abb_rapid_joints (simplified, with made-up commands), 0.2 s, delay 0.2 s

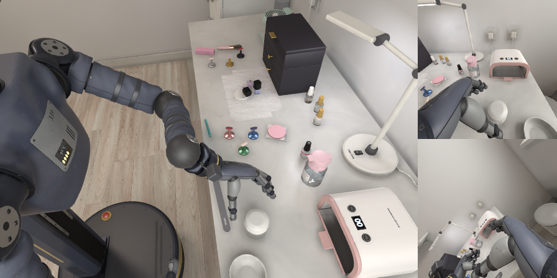R joints -2 13 50 137 -103 81 -112, 414 -323 228, 51 86 -5, 84 -51 -21, 96, tips 15 -12 123, 21 106 124, 4 106 125, -13 107 122, -28 104 102. L joints 55 1 -66 99 11 -94 106, 537 -137 99, 21 -48 -85, -92 -39 0, 96, tips 15 9 124, 21 -102 125, 4 -104 126, -12 -103 121, -28 -100 104. Torso joints 582. Camera 441 -424 693, 2 65 -76, 99 -11 -7
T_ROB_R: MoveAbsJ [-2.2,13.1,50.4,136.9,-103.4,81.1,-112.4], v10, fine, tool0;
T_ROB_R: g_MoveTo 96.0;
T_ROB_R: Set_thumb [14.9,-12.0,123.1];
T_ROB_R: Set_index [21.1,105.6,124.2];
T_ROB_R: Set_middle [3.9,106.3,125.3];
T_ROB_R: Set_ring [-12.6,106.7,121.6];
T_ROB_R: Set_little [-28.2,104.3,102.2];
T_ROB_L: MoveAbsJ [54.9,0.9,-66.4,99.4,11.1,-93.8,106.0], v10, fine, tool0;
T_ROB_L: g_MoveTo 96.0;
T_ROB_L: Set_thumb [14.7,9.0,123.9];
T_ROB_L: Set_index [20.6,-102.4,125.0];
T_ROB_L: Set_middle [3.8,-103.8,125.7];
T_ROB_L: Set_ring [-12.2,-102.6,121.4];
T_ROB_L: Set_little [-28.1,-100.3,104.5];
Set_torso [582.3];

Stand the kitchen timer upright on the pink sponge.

T_ROB_L: MoveAbsJ [52.0,-0.4,-68.6,94.4,8.1,-88.8,106.9], v150, fine, tool0;
T_ROB_L: g_MoveTo 78.7;
T_ROB_L: Set_thumb [14.8,0.4,124.7];
T_ROB_L: Set_index [20.6,-93.0,125.8];
T_ROB_L: Set_middle [3.8,-92.8,124.7];
T_ROB_L: Set_ring [-12.2,-93.1,121.4];
T_ROB_L: Set_little [-28.1,-94.3,107.5];
